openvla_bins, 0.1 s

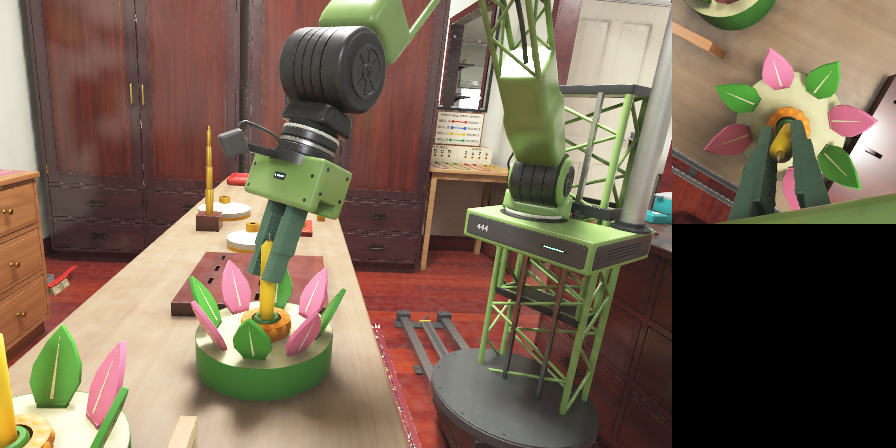R -79 62 460, -31 95 -2, -71 -22 67, 15. Base. Camera 1077, 7 -97 -25

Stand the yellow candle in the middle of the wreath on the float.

128 130 128 129 128 128 31 128 128 128
